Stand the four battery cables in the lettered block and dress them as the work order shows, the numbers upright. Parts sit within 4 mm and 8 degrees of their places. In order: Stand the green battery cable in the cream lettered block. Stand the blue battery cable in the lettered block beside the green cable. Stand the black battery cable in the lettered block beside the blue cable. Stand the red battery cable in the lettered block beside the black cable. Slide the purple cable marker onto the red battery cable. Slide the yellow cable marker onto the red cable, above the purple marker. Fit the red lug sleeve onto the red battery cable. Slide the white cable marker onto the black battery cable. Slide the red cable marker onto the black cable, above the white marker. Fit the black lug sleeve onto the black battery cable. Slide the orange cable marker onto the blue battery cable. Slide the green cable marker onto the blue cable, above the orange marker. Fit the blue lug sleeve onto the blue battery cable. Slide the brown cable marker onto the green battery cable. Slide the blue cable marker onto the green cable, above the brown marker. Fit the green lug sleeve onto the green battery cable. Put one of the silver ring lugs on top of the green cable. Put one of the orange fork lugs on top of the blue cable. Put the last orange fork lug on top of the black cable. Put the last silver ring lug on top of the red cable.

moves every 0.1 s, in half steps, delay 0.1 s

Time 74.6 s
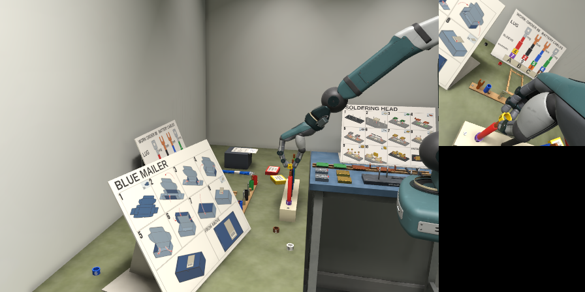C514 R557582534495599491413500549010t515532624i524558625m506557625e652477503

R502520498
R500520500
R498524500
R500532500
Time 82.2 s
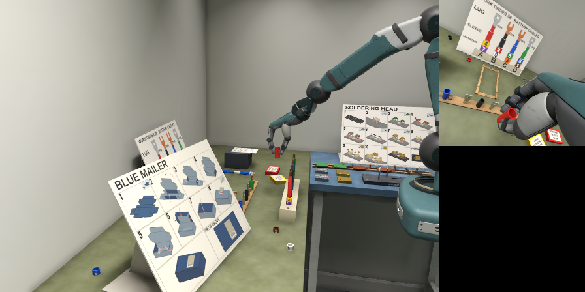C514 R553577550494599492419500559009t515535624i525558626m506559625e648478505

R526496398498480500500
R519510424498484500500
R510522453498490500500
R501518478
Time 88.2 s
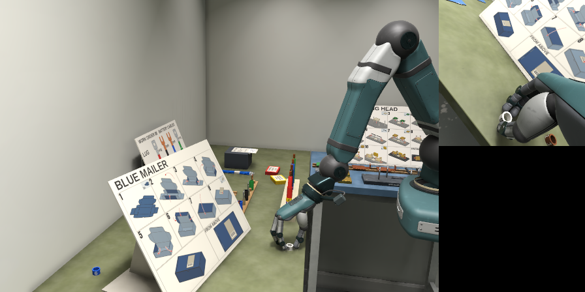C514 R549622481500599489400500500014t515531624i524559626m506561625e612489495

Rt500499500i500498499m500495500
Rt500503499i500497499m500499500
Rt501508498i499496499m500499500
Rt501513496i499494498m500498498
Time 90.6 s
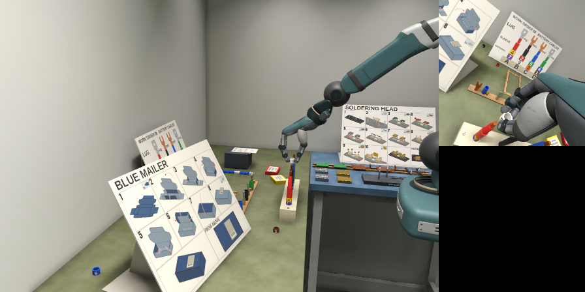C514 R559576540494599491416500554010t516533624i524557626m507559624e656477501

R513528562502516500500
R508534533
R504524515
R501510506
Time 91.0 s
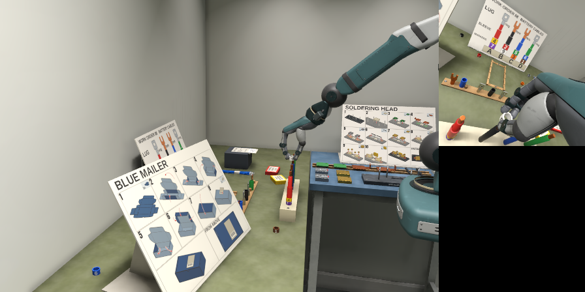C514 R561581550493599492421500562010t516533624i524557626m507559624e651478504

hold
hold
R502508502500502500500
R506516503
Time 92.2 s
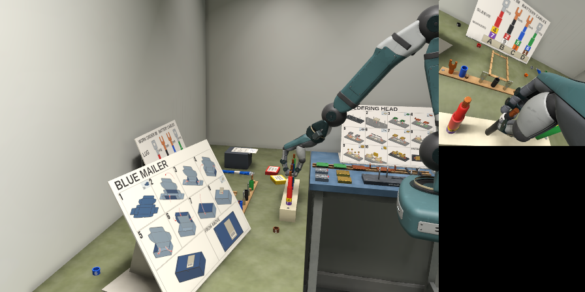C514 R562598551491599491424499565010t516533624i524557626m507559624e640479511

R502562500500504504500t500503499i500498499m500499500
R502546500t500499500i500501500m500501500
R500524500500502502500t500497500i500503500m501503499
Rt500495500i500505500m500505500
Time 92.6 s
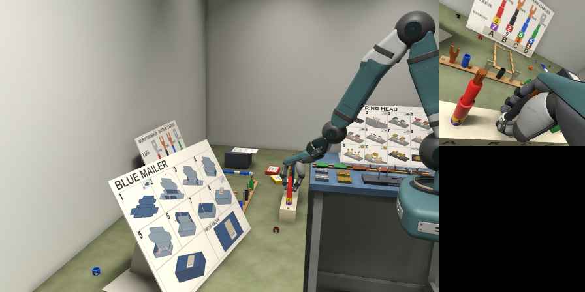C514 R562608551488599490425498567014t516531624i525559626m507560625e631482516

Rt500492499i500514499m500509500
Rt500494500i499510500m500506501
Rt500498500i499506499
Rm500501500
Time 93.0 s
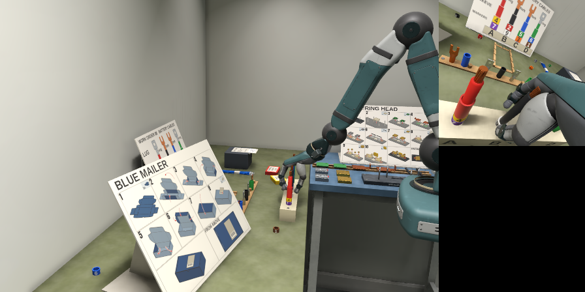C514 R562608551488599490426498567029t515524624i524569625m507568625e631482516

R500496502i500499500
R500478502
R500454500
R502424500
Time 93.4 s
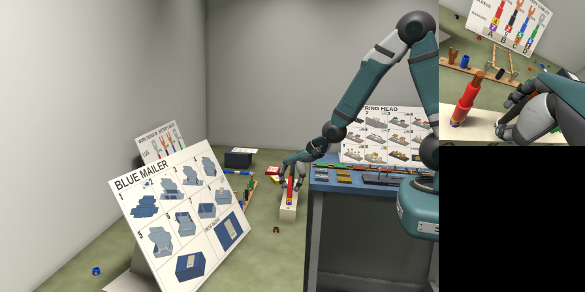C514 R562602551488599490426498567028t516525624i524569626m507568625e635481514

R500404500
R500392500
R496390500
R477396503500496498500
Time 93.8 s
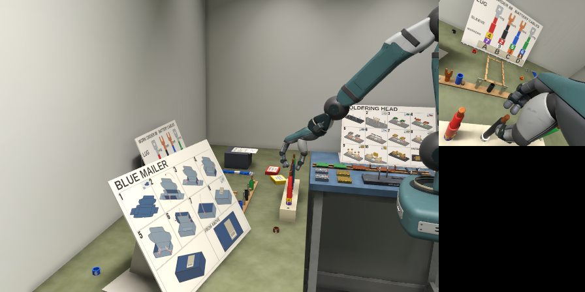C514 R562582551488599491426497567028t516525624i524568626m507568625e652478504

R453410506500494498500
R422448513500492498500
R401488516500490498500
R391522517500490498500
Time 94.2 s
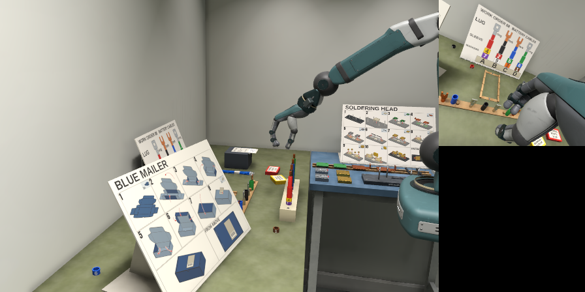C514 R548570554490599490422499562028t516525624i524568626m507568625e646478507

R393538515500490500500
R396546514502492500500
R398550514502492500500
R397552516502492500500
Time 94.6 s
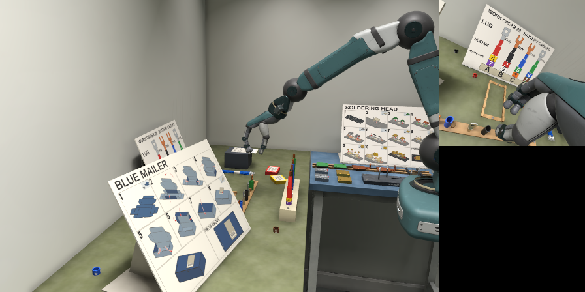C514 R526579557493599490418500557028t516525624i524568626m507568625e625484516

R399552516502494500500
R400552514502494502500
R398554512502494502500
R398556508502494500500
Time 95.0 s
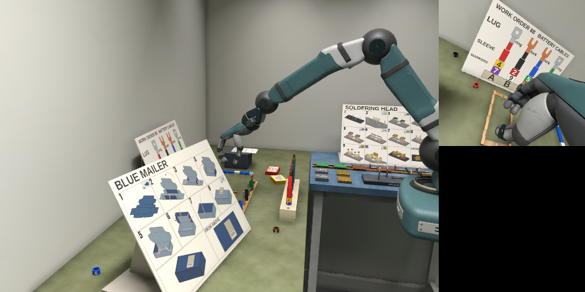C514 R502591560494599490415500553028t516525624i524568626m507568625e606496523

R401558502502492500500
R402560496502492500500
R404562491502492502500
R412564481502492502500
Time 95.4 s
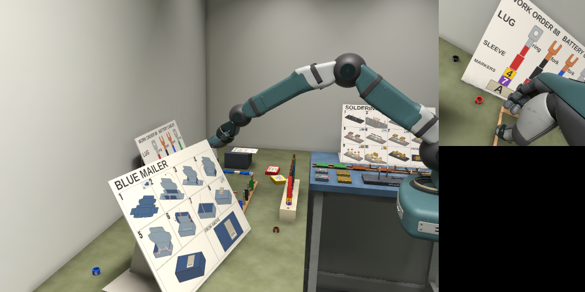C514 R484601560495599490412501548028t516525624i524568626m507568625e590514526

R420562474500492502500
R437552474500494502500
R456538481500494502500
R479518489
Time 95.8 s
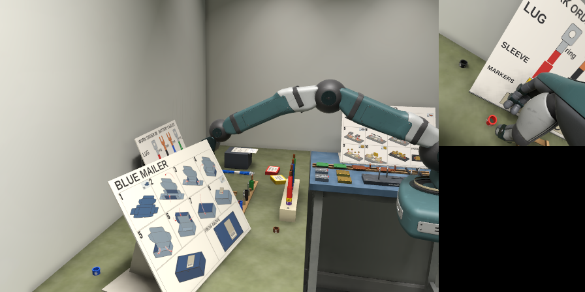C514 R471612555496599490410501544028t516525624i524568626m507568625e580530526

hold
hold
R500500500500500500500
hold
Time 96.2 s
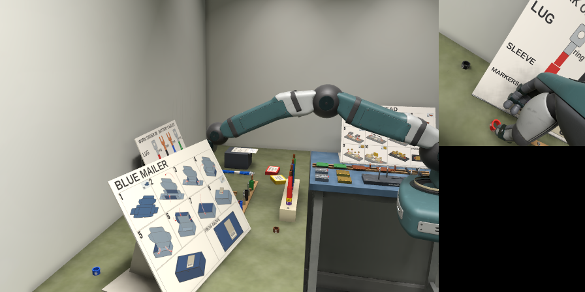C514 R470612555496599490410500543028t516525624i524568626m507568625e580531526

hold
R500512500
R500524500
R500536500
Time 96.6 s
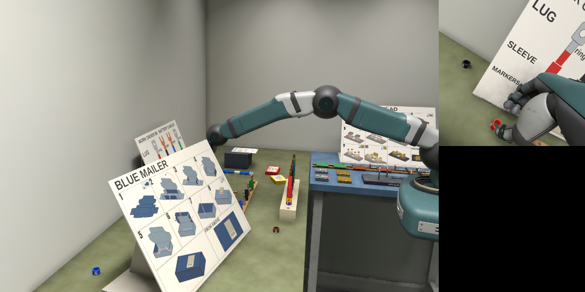C514 R470615555496599490410500543028t516525624i524568626m507568625e579533526

R500538500t500505500i500494500m500496500
R500534500
R500526500i500494499m500496500
R500514500t499504500i500493499m500495500
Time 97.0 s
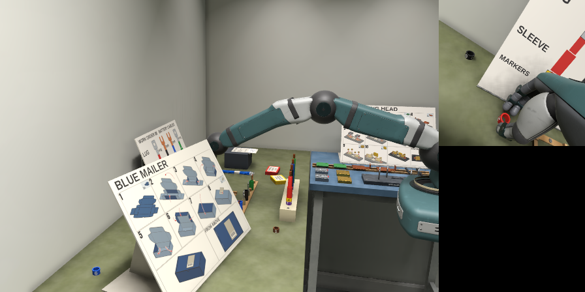C514 R470622555496599490410500543019t516529624i524563626m507565625e578536526

Rt499504500i500494500
Rm500496500
Rt500499500i500501500m500496500
Rm500498501
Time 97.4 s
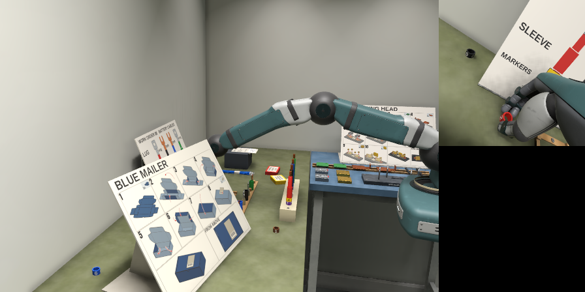C514 R470622555495599491410500543014t515531625i524559626m507560625e578537526

Rt501505499i499497499m499500500
R500502500t501511497i499494499m499499499
Rt501514496i499492498m499497498
R500498500t501511497
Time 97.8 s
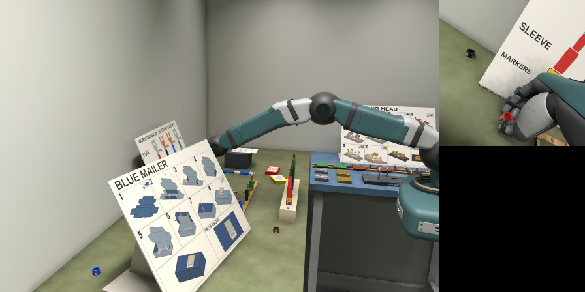C514 R470622555495599490410500543011t515533624i524558626m506560625e578537526

R502482500m500496498
R508462501
R530440504500502500500
R552430506500504500500
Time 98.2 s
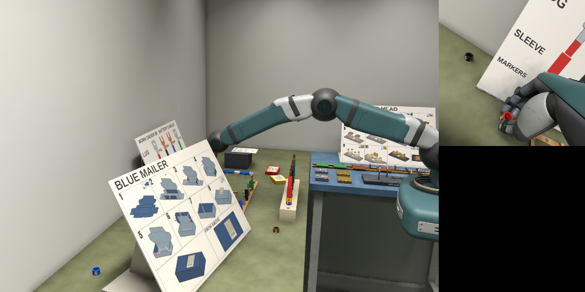C514 R473616555496599491410500544010t515533624i524557625m506560624e580530526

R573432509500504500500
R586442508500506500500
R594448507500506498500
R596452505500506498500
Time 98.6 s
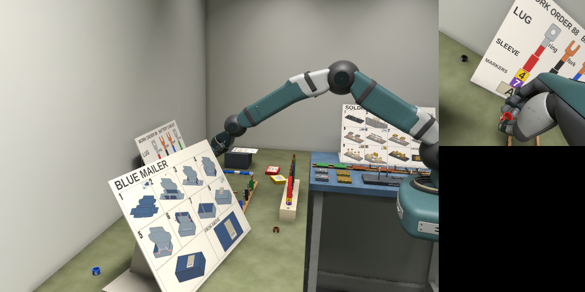C514 R492601556494599491412499547010t515533624i524557625m506560624e593509524

R596456503500506498500
R597460499500506498500
R599462496500506498500
R599464496498506498500
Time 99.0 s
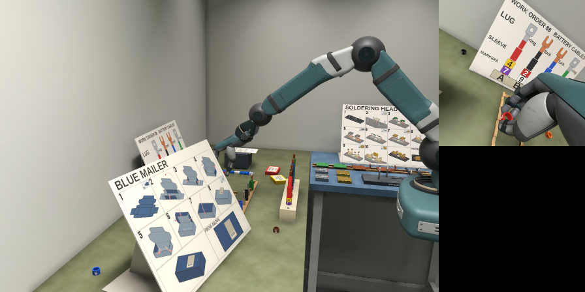C514 R512593556494599491414499551010t515533624i524557625m506560624e608494521

R599466494498506498500
R600468492500506498500
R602468492500506498500
R602470490498508498500
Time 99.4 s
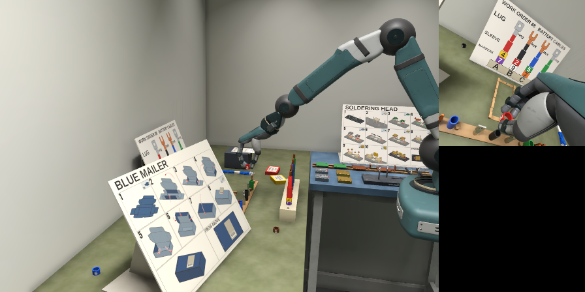C514 R531587554493599492416499555010t515533624i524557625m506560624e625484516

R602470490498508498500
R600470492500508498500
R598472492500508498500
R590478491500508498500
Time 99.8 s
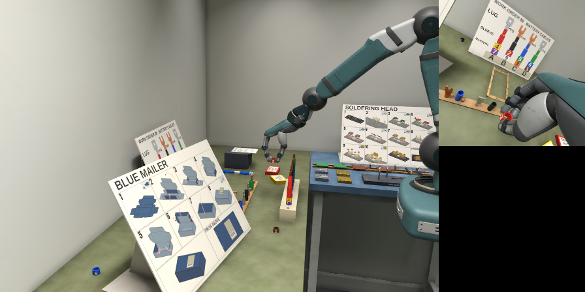C514 R552581552493599492420499559010t515533624i524557625m506560624e644478508

R567496494500506498500
R540512499500504498500
R516514502
hold
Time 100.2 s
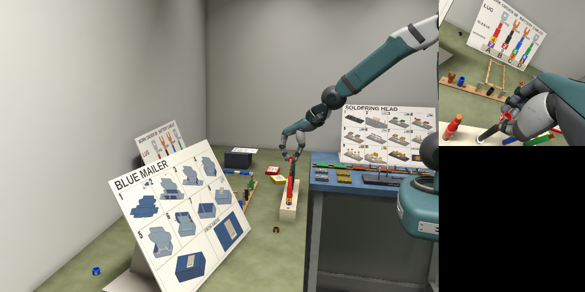C514 R561582551493599492421500562010t515533624i524557625m506560624e651478504

Rt501510497i498493497m500497499
hold
R500502500
R502508500500502500500
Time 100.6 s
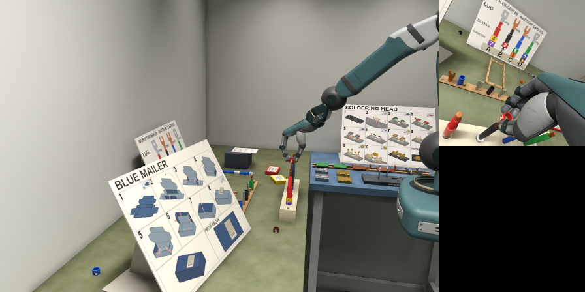C514 R561582551493599492421500562010t515533624i524557625m506560625e651478504

R504514500
R504518500
R502520500500502500500
R500524500
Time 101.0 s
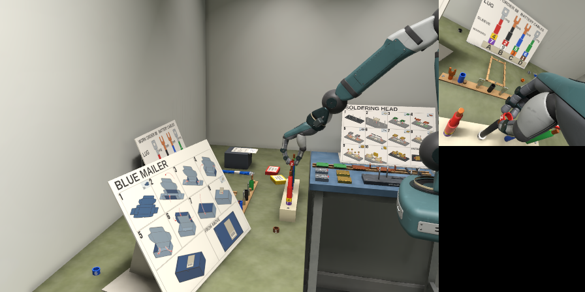C514 R562585551493599492422500563010t514533624i524557625m506560625e649478505

R500532500498502502500
R500546500
R500560500498504502500
R500570502498504502500
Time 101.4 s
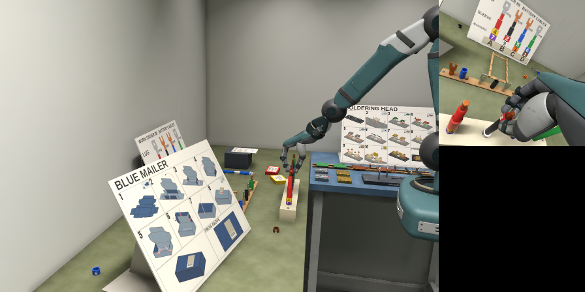C514 R562597551492599490424500565010t514533624i524557625m506560625e642479509

R502572502498504504500t501508498i499495498m500498499
R502560500t500503500i500498500m500499500
R502544500500502502500t500499500i500501500m500501500
R500524500t500497500i500503500m500503500
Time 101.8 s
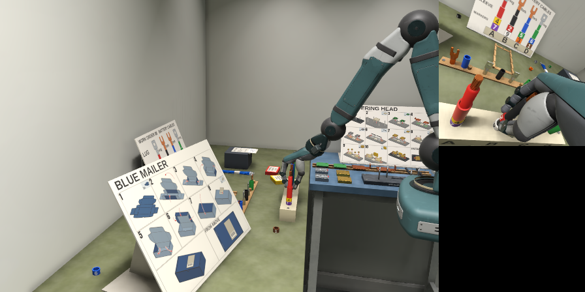C514 R562607551490599490425499566012t514532625i524558625m506560625e632482515

Rt500495500i500505500m500505500
Rt501493500i500510500m500507500
Rt501495500
hold
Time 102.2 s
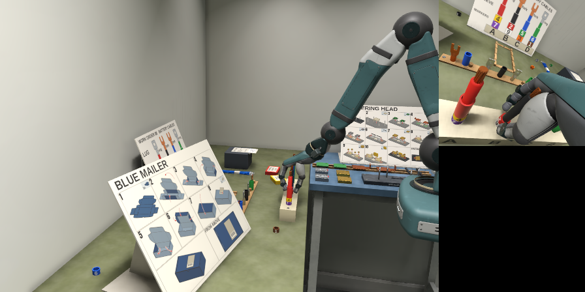C514 R562608551490599490425499566027t515525624i524568625m506567625e631482516

hold
R500480500
R500456500
R502426500
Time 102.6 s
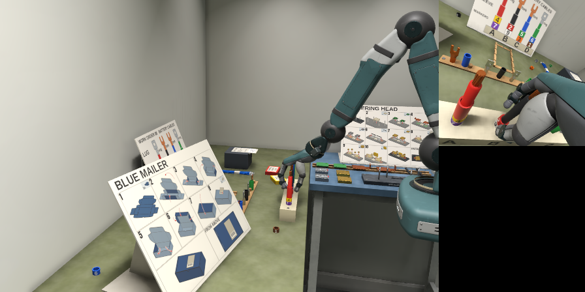C514 R562604551490599490425499566029t515525624i524569625m506568625e635481514

R502408500t500501500
R500396500
R496400500
R486428498500498498500
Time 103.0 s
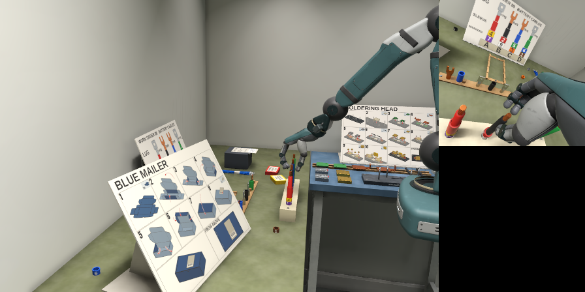C514 R562584551490599490425499566028t515526624i524569625m506568625e650478505

R472462501500494498500
R448498510500494498500
R429522520500494500500
R420528527502494500500
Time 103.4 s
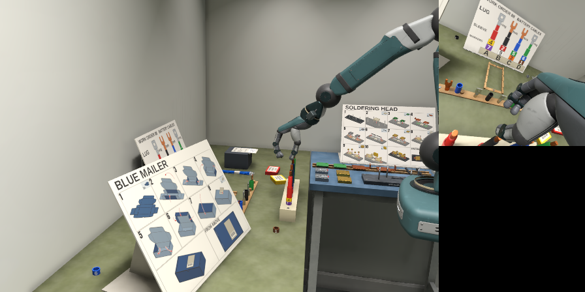C514 R552581553492599490422500563028t515526624i524569625m506568625e644478508

R422524529502494500500
R428518528
R435522524500498500500
R434540526502496500500
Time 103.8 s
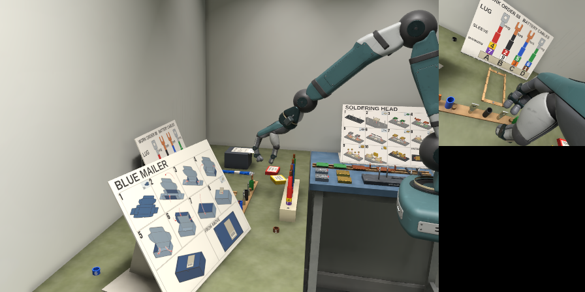C514 R535587559493599490420500560028t515526624i524569625m506568625e629483515

R432560526502496500500
R445578522502496500500
R464586514
R483572508502498500500
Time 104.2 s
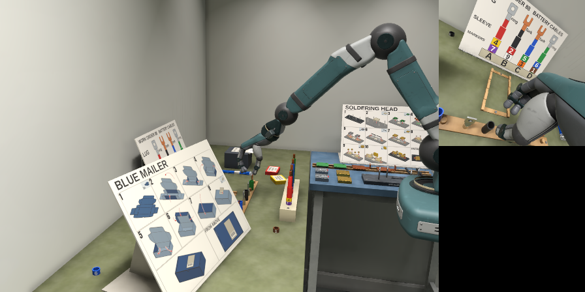C514 R525603563494599491419500558028t515526624i524569625m506568625e614491523

R494552503
R500526502
hold
hold
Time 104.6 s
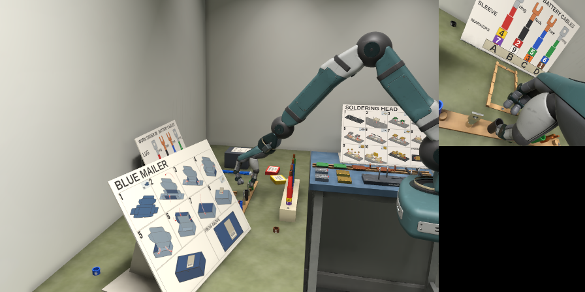C514 R525608564494599492418500558028t515526624i524569625m506568625e610495525

hold
R500512500
R500526500
R500536500
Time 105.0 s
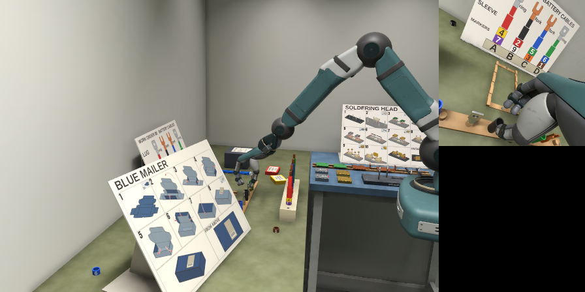C514 R525611564494599492418500558028t515526624i524569625m506568625e609496526

R500540500t500505500i499495500m500496500
R500536498
R500528500t500505500
R502514500t500504500i500495500m500496500
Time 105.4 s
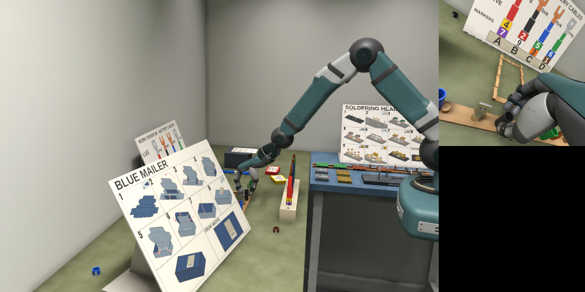C514 R525618564494599492418500558018t515531624i523564625m506564625e605499528

R502506500t500504500m500496500
R500500500t500504500i500495500m500496500
Rt500504500i500495500m500496500
Rt500499500i500499500m500496501
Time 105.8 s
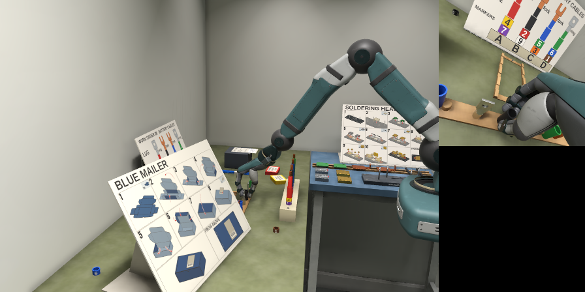C514 R525618564494599492418500558012t515533625i524559626m506560625e605499528

Rt500502499i500499499m500501500
Rt500507498i500498499m500499499
Rt501511497i499496499m500498498
R500496500t501511497i499495499m500496498
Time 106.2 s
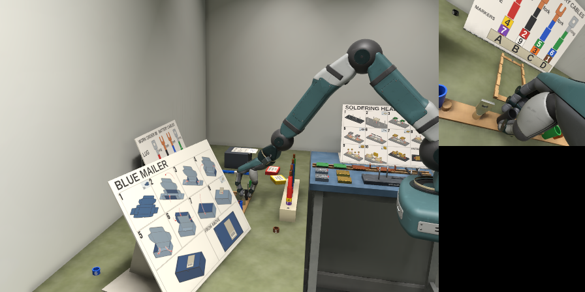C514 R525618564494599492418500558010t515534624i524559625m506560625e605499528

R500478500i499494498
R500456500m500496498
R502428498t501510497
R506406497
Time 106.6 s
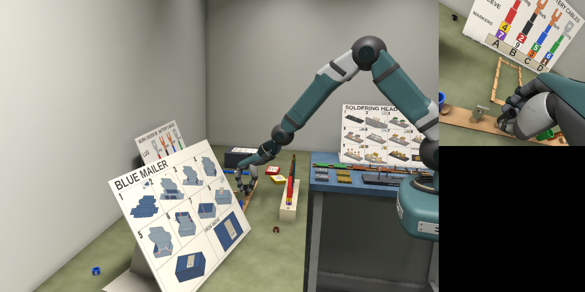C514 R525607563494599492418500558010t515534624i524559625m507560625e609495526

R521396492t501511497
R538398488
R557412481500502500500m499496498
R574428475498504500500
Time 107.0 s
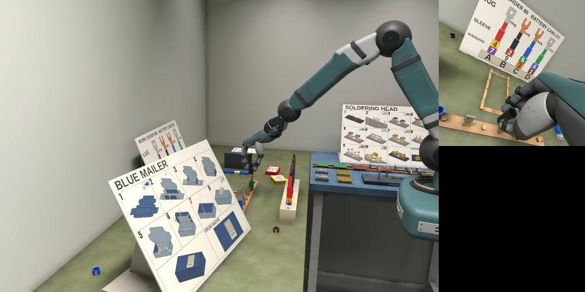C514 R534587560493599492419499559010t515535624i524559625m506560624e624485518

R588444468498504498500
R595456467
R597464467500504498500
R590472468
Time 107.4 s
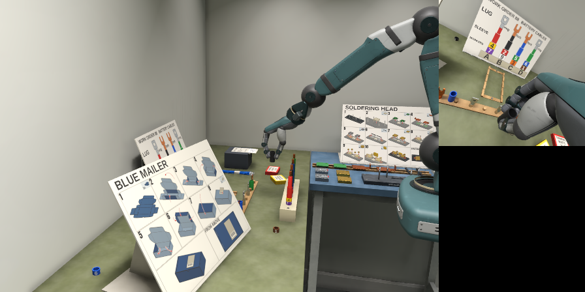C514 R552579554493599492421499561009t515535624i524559625m506559624e644478508

R567492476498504500500
R542512485
R517514496
R506506501500500498500
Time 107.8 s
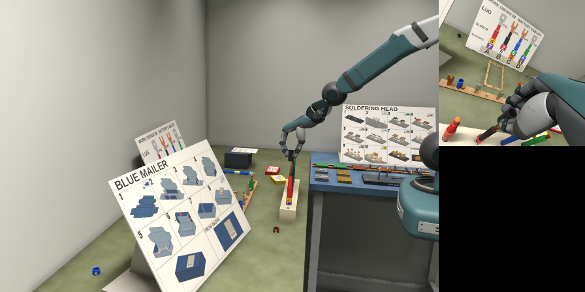C514 R562579551493599492422500562009t515535624i524559625m506559624e653477503

hold
hold
R502508500
R502516498
